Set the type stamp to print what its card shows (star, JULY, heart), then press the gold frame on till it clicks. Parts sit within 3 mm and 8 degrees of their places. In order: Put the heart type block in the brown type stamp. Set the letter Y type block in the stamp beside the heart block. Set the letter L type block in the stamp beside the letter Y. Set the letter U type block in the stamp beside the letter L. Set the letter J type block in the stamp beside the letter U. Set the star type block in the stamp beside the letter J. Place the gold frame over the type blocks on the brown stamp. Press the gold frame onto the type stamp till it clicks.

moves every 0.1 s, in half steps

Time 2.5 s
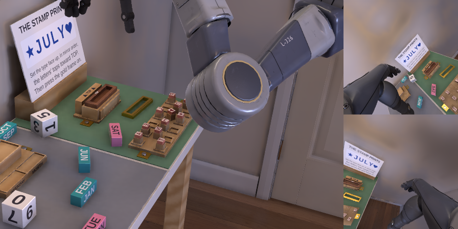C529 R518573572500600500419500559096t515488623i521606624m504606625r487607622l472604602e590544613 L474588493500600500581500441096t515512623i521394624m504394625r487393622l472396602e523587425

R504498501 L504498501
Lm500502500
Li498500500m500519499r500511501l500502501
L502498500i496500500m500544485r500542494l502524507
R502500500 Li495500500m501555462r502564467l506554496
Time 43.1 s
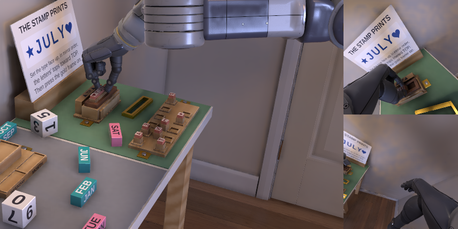C529 R549573593500600500419500559096t515488623i521606624m504606625r487607622l472604602e617554632 L470645538500600500596500471003t515467625i516443626m506455563r490458556l478458551e504571454

Lt500503500i499496500
Lt500504500i499496500
Lt500505500i499493500m500502503r500500503l500500503
Lt500502500m500503505r500501504l500501503
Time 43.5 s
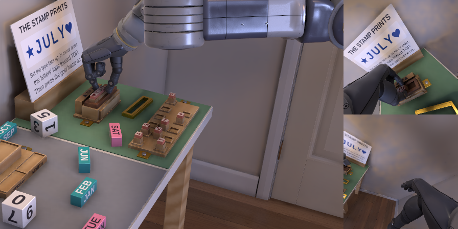C529 R549573593500600500419500559096t515488623i521606624m504606625r487607622l472604602e617554632 L470645538500600500596500471010t515472625i515438626m506456563r490458557l478458552e504571454

Li500497500m500500506r500502507l501502506
Lt500499500m500500504r500500504
L502496500t500499500r500500504l500500503
L504478499500502500500m500500502r500500502l500500502
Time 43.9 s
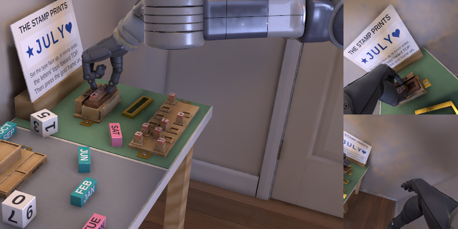C529 R549573593500600500419500559096t515488623i521606624m504606625r487607622l472604602e617554632 L470645538500600500596500471011t515472625i515435626m506457569r490459563l479460557e504571454

L509460496500510500500m500500502r500500502
L526464485500536500500m500500502r500500502e516472458
L542480476500560500500m500500502r500501501l500500501e528472436
L549492468500572500500m500500502r500501501e536476430
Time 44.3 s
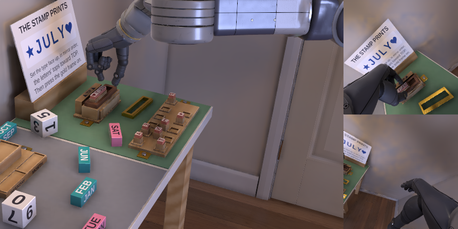C529 R549573593500600500419500559096t515488623i521606624m504606625r487607622l472604602e617554632 L473639536500600500589500454011t515471625i515435626m507457571r490459565l478460559e508566446

L551500468500576500500m500500502e535474440
L548504473500572498500l501501501e529468458
L540504476500564498500m500499502
L538502476500560500500
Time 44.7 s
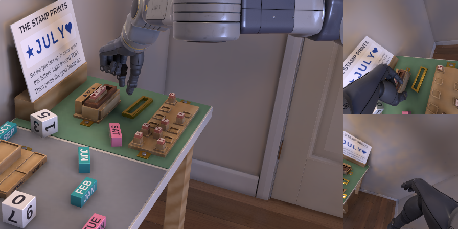C529 R549573593500600500419500559096t515488623i521606624m504606625r487607622l472604602e617554632 L485639529500600499547499412011t515471625i515435626m507457573r490460566l479461560e515561435

L542502476502562500500e525562459
L544504475502566500500e522576465
L548504473500572500500
L551504470498576500500
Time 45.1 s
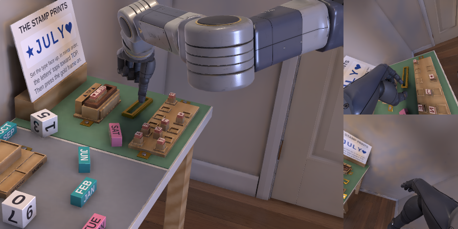C529 R549573593500600500419500559096t515488623i521606624m504606625r487607622l472604602e617555632 L494640523500600500499500400011t515471625i515435626m507456575r490460566l479461560e520574427

L550506472500576500500e501538504
L546512475500570500500e494526511
L531526482498546500500e492524514
L515534491498522500500e494522511
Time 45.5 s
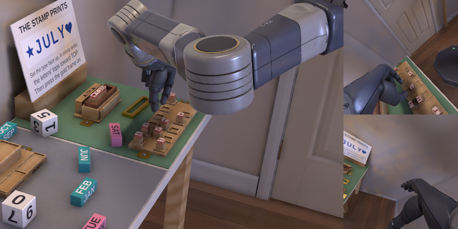C529 R549573593500600500419500559096t515488623i521606624m504606625r487607622l472604602e617554632 L503643518500600500453500412011t515471625i515435626m507456575r490460566l479461560e520582428

L506522497500508500500e496514509
L502506500500502500500e497504505
L502500500e496498503
hold
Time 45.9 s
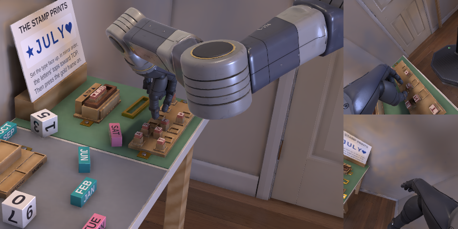C529 R549573593500600500419500559096t515488623i521606624m504606625r487607622l472604602e617554632 L503646518500600500450500414011t515471625i515435626m507456575r490460566l479461560e520583428

hold
hold
hold
L513502495500498500500
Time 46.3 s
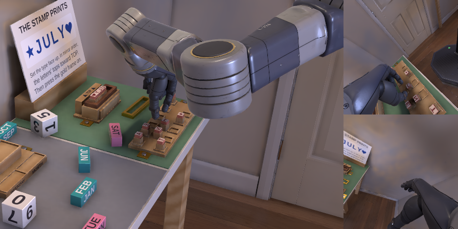C529 R549573593500600500419500559096t515488623i521606624m504606625r487607622l472604602e617554632 L504646518500600500450500413011t515471625i515435626m507456575r490460566l479461560e520583428

L523506494500496500500
L520510496
L508512499500498500500
L502514500
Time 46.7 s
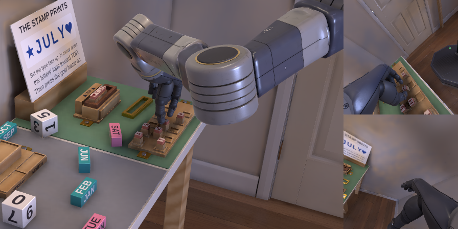C529 R549573593500600500419500559096t515488623i521606624m504606625r487607622l472604602e617554632 L506649517500600500452500412011t515471625i515435626m507456575r490460566l479461560e522584427

L500514500
L502510500
L504506499
hold
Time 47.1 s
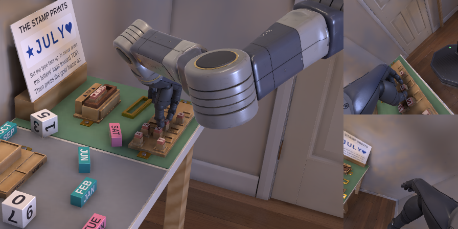C529 R549573593500600500419500559096t515488623i521606624m504606625r487607622l472604602e617554632 L507651517500600500452500412011t515471625i515435626m507456575r490460566l479461560e522586427

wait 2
Lt500494500i500506500
hold
Lt500494500i500507500
Lt500495500i501507500
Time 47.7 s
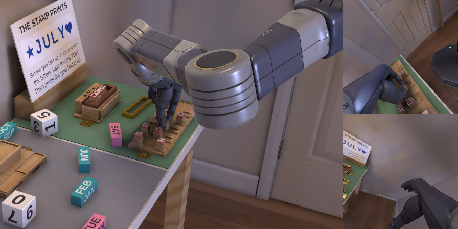C529 R549573593500600500419500559096t515488623i521606624m504606625r487607622l472604602e617554632 L507651517500600500452500412003t515467625i515440626m507456575r490460566l479461560e522586427

Lt500498499i500504499
Lt501494498i501507497m500500498r500500499l500499499
Lt501489496i502511495m500500497r500500497l500500497
Lt501487496i502511496l501500497
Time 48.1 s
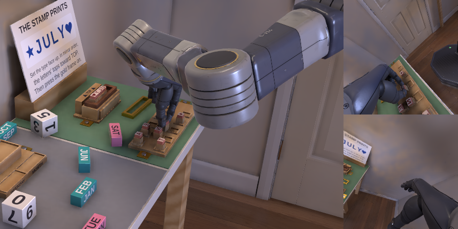C529 R549573593500600500419500559096t515488623i521606624m504606625r487607622l472604602e617554632 L507651517500600500452500412002t515466624i516443625m507456573r490460565l479461559e522586427

L502488500i502511496m500500497r500500497l501500497
L502470500m500500497r500500497l501499497e496482501
L498452502500496500500t502488496m500500497e495466497
L493436507500486500500m500500497r500500497l500500498
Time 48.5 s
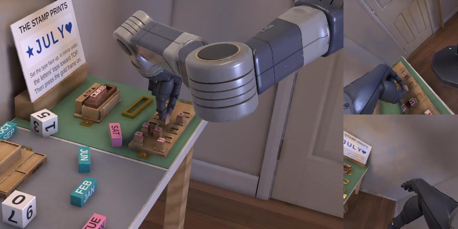C529 R549573593500600500419500559096t515488623i521606624m504606625r487607622l472604602e617554632 L506647517500600500452500412001t515465624i516443625m507456570r490460562l479460555e521582426

L481444518500468500500m500500497r500500497l500500498
L465468529500448500500
L454486537500434500500m500500497r500499498l500499498e488464510
L453494540500428502500e483450516
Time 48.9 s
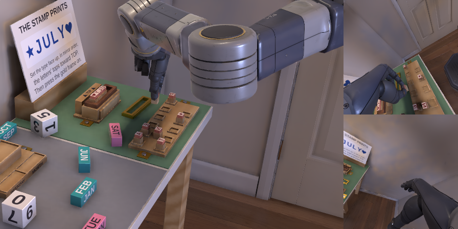C529 R549573593500600500419500559096t515488623i521606624m504606625r487607622l472604602e617554632 L499637523501600500487500401001t515465624i516443625m507456566r490460558l479460553e520574427

L454496537500430502500e477440529
L458496535500434502500m500499498r499499499l500499499
L460496534500436500500e471444548
L462494534500438500500e471488542
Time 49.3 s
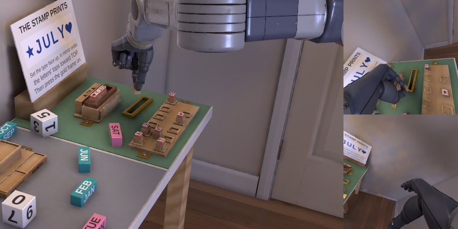C529 R549573593500600500419500559096t515488623i521606624m504606625r487607622l472604602e617554632 L489637531501600499537499407001t515465624i516443625m507455564r490459557l478459552e515561434

L460494534500438502500m500500499r500499499e471532538
L456494535500434502500
L454496537500428502500
L456502535500430502500
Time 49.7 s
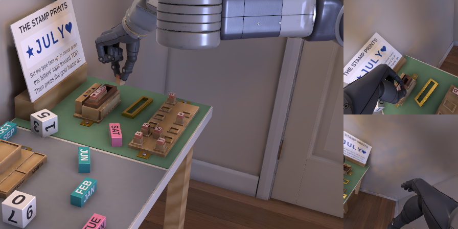C529 R549573593500600500419500559096t515488623i521606624m504606625r487607622l472604602e617554632 L479636539500600499577499436001t515465624i516443625m507455563r490458556l478459551e508567445

L459512530500438502500e469520575
L472524515500460500500e481520552
L490530500500482500500e492520522
L499522494e499514506
